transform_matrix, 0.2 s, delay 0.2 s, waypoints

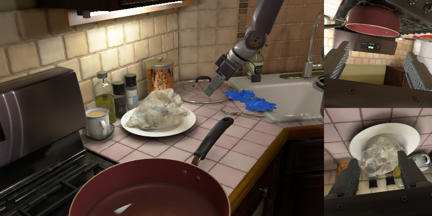R 84 -561 180, 12 -57 -81, 98 19 1, 65. L 398 -19 230, 44 -78 -44, 88 48 2, 94. Camera 943 -63 542, -70 -59 -40, -64 77 -3
right matrix: -0.153 0.981 0.118 0.084 0.796 0.193 -0.574 -0.561 -0.586 0.005 -0.811 0.180; gripper: 0.065
left matrix: -0.194 0.878 0.437 0.398 0.396 0.478 -0.784 -0.019 -0.898 0.021 -0.440 0.230; gripper: 0.094

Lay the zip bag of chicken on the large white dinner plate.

right matrix: -0.157 0.981 0.113 0.081 0.809 0.193 -0.556 -0.551 -0.567 0.004 -0.824 0.183
left matrix: -0.194 0.878 0.437 0.398 0.396 0.478 -0.784 -0.020 -0.898 0.021 -0.440 0.230
